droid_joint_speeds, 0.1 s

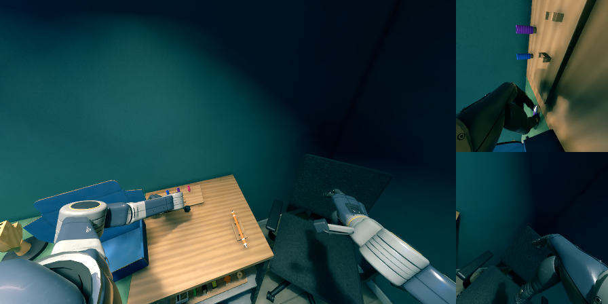R joints 65 68 -91 123 18 -67 62, 520 -199 1056, 42 0 -91, 91 1 42, 96, tips 15 -12 123, 23 106 124, 6 106 125, -10 40 66, -21 39 60. L joints 57 68 -118 63 22 -78 60, 453 553 819, -48 58 -66, -79 -61 4, 2, tips 16 -35 124, 16 -58 125, 7 -45 63, -10 -42 56, -22 -42 51. Torso joints 623. Base. Head 18 33. Camera 118 28 1504, 80 26 -55, 31 -95 0

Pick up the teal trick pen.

[0.00, 0.00, 0.00, 0.00, 0.00, 0.00, 0.00, 0.00, 0.000, 0.000, 0.000, 0.000, 0.000, 0.000, 0.000, 0.000, 0.000, 0.000, 0.000, 0.000, 0.000, 0.000, 0.000, -0.03, -0.03, -0.05, 0.36, -0.17, -0.13, 0.06, 1.00, 0.000, 0.000, 0.000, 0.000, 0.000, 0.000, 0.000, 0.000, 0.000, 0.000, 0.000, 0.000, 0.000, 0.000, 0.000, 0.000, 0.000, 0.000, 0.00, 0.00, 0.00]
